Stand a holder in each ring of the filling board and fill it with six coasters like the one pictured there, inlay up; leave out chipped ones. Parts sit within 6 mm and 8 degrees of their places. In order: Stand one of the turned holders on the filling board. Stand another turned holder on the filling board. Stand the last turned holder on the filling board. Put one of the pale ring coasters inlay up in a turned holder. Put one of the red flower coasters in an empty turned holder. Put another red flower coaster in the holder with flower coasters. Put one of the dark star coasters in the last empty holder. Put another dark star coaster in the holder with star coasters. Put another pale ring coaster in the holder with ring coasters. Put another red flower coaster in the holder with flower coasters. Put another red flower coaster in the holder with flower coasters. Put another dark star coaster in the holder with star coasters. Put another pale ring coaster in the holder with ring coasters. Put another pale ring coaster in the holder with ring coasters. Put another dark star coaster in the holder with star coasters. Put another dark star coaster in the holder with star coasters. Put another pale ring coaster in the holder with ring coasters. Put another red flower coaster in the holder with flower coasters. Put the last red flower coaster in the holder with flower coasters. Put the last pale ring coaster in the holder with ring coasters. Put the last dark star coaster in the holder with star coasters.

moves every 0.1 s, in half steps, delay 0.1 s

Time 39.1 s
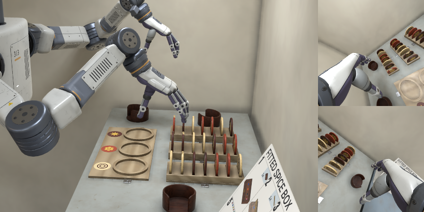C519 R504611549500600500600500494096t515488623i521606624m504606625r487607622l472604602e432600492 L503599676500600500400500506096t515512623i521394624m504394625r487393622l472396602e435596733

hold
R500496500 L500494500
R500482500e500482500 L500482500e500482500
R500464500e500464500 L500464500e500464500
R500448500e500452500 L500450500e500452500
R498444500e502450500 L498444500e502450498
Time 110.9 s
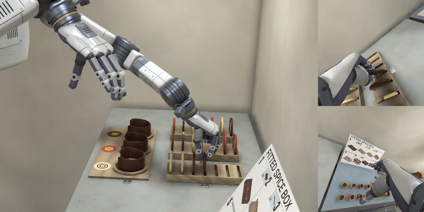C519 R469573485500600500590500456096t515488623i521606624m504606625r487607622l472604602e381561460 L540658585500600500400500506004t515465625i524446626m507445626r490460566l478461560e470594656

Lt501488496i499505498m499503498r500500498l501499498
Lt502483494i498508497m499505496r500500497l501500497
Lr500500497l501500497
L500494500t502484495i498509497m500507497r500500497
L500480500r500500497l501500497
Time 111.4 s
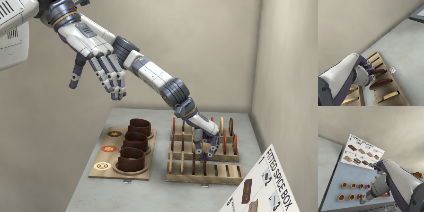C519 R469573485500600500590500456096t515488623i521606624m504606625r487607622l472604602e381561460 L540657585500600500400500506002t515463624i524446626m506446625r490460562l479461557e470594656

L500452500m499507497r500500497
L500418500
L494402508504508499500r500499497l500500498
L481406521512522499500
L465432542525540500500e508454558
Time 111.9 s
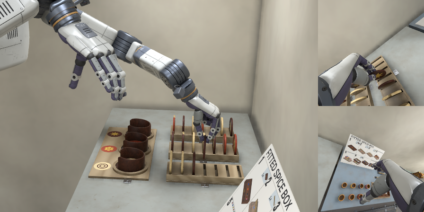C519 R469573485500600500590500456096t515488623i521606624m504606625r487607622l472604602e381561460 L539641586501600502400501510002t515463625i524447626m506446626r490460559l479461553e472590659

L447468560539562499500r500499498l500499499e496452577
L432494576547578497500
L423504583551584498500
L422506585551586498500r499499499l500499499
L422506585551586498500
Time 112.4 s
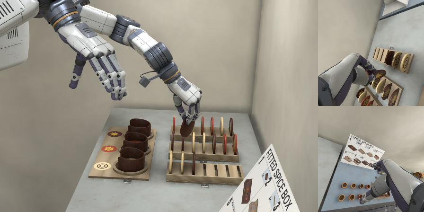C519 R469573485500600500590500456096t515488623i521606624m504606625r487607622l472604602e381561460 L524634605515593534423489563002t515463625i524447626m506446626r490459557l479460552e470578679

L422508587551586498500
L421508587551586498500
L421508589553586497500
L422508591553584497500
L423512591551584498500
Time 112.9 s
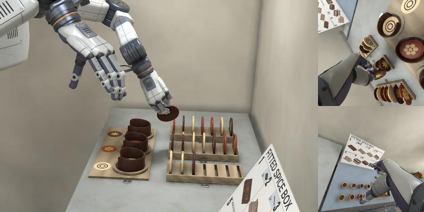C519 R469573485500600500590500456096t515488623i521606624m504606625r487607622l472604602e380561460 L505635628552571548484453587002t515463625i524447626m506446626r490458556l478459551e459566699

L427516588549582498500
L430522585549580498500
L434528584547578499500
L436532582547576497500
L438532581545574497500
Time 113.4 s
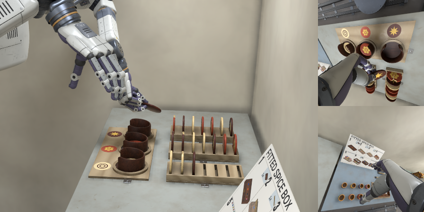C519 R469573485500600500590500456096t515488623i521606624m504606625r487607622l472604602e380561460 L487639649582552525535421550002t515463625i524447626m506446626r490458556l478459551e443553714

L445536571543570498500
L460544555537560499500
L477546532527544500500
L492540516518528500500
L499526504510514500500
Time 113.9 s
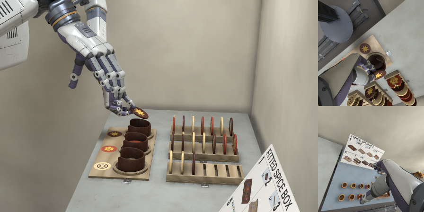C519 R469573485500600500590500456096t515488623i521606624m504606625r487607622l472604602e380561460 L477649662588547495547412500002t515463625i524447626m506446626r490458556l478459551e437546717

hold
L498502500
hold
hold
L500508500
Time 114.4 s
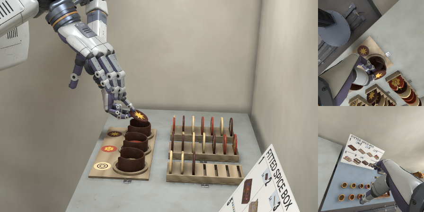C519 R469573485500600500590500456096t515488623i521606624m504606625r487607622l472604602e381561460 L477652663588547493547412496002t515463625i524447626m506446626r490458556l478459551e438549717

L502516500
L500526500498500500500
L500534500
L500536500498498499500t501485494m500507496r500499500l500499500
L500536500
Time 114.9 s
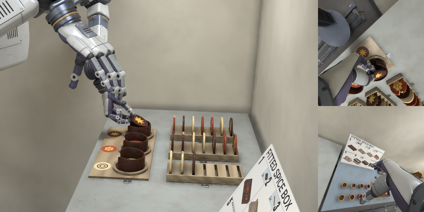C519 R469573485500600500590500456096t515488623i521606624m504606625r487607622l472604602e381561460 L477658663588547493547412497002t515463625i524447626m506446626r490458556l478459551e440552716

L502532501
L502524500
L502516500
L502510500
hold
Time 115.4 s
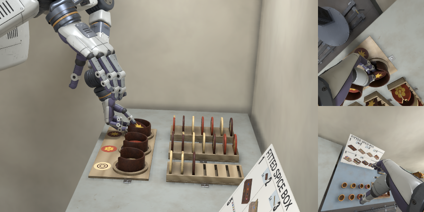C519 R469573485500600500590500456096t515488623i521606624m504606625r487607622l472604602e381561460 L477664663588546493546411498002t514463624i524447626m506446625r490457556l478458551e442557714

hold
hold
L500500500499500502500t501492498i499504498m500504498
L500500500499500504500t500499500i500501500m500501500
L500502500501500506500t500502500i500498500m500498500
L500502500502500508500t500504500i500496500m500496500
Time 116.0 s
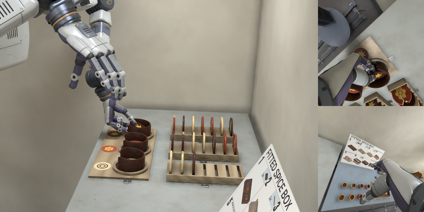C519 R469573485500600500590500456096t515488623i521606624m504606625r487607622l472604602e381561460 L477665663587548493548412498004t514465625i524446626m507445626r490457556l478458551e442557714

L500502500500500508500t500506499i500488500m500493499r500501502l500501501
L500502500500500508500t501505500i500492500r500502504l501502505
L494502499500500508500t501501500i500496499m500497500r500501503l500501503
L488502501500500508500r500501506l501502503
L478498503l501502503
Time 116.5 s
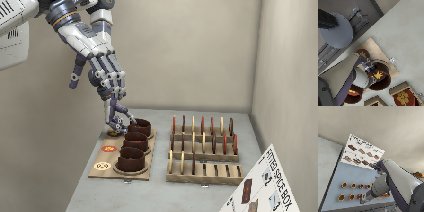C519 R469573485500600500590500456096t515488623i521606624m504606625r487607622l472604602e381561460 L476666663584555493555416498017t515470624i524437625m507438625r490459560l478460555e442557714

L472492503500498502500t500499500r500501505
L469472501498494500500r500500502
L475450500492486500500r500500502l500500501
L489428490482466500500l500500501
L508420475472448503500
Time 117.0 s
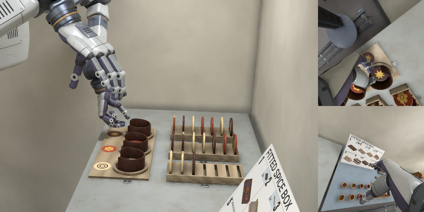C519 R469573485500600500590500456096t515488623i521606624m504606625r487607622l472604602e381561460 L470658663583556498556417505015t515468624i524438625m507438625r490460565l479462558e440552716

L533430449464430503500l500499501
L554448427457418502500
L569460413453412503500
L576466407451410504500
L578472405451408504500e562550458
